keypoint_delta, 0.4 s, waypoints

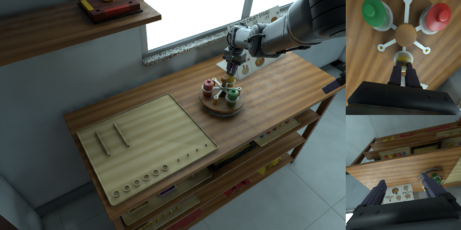R 630 651 768, -23 91 36, -84 0 -54, 94. L 286 780 1017, 0 100 0, -77 0 64, 16. Base. Camera 923, 0 73 68, 100 0 0

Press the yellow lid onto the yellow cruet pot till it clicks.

R501500499 L503500497489500505507500491 B500500500
